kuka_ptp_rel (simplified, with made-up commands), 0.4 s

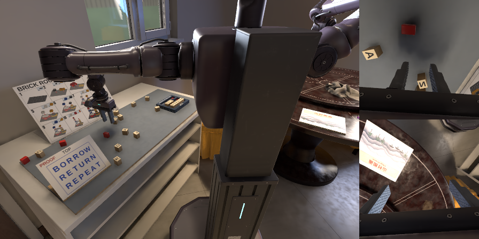R joints -4 130 -4 105 -69 36 112, 399 -465 280, 0 0 -100, 0 100 0, 110. L joints 76 102 -93 99 -70 2 63, 314 553 70, 5 -3 -100, 39 92 -1, 38. Torso joints 688. Base. Camera -506 201 582, 84 -2 -53, -3 -100 -1

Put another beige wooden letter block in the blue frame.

R: PTP_REL {A1 -0.10, A2 0.04, A3 0.07, A4 -0.06, A5 0.01, A6 0.05, A7 0.00}
L: PTP_REL {A1 -4.15, A2 5.21, A3 0.30, A4 -9.75, A5 1.52, A6 5.00, A7 -10.28}
